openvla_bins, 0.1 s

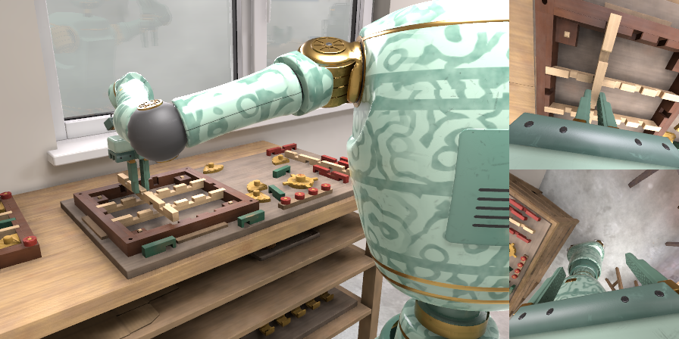R 541 -215 1018, 1 94 33, 100 -1 -3, 110. L -258 38 991, 0 94 34, 78 -21 58, 13. Base. Camera 438, -1 -94 -33

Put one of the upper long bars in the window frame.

128 128 128 128 128 128 255 128 130 128 128 128 128 1 128 128 128
